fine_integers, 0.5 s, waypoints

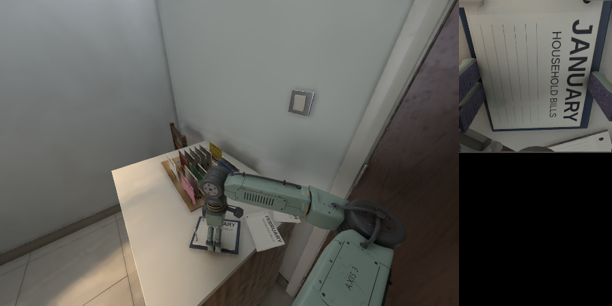R 571 124 15, 1 0 -100, 100 3 1, 105. Base. Camera 245 18 551, 85 17 -50, 20 -98 0
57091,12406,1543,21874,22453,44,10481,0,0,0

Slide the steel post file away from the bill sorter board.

53785,12909,1408,24816,19219,-65,9431,2,5,1
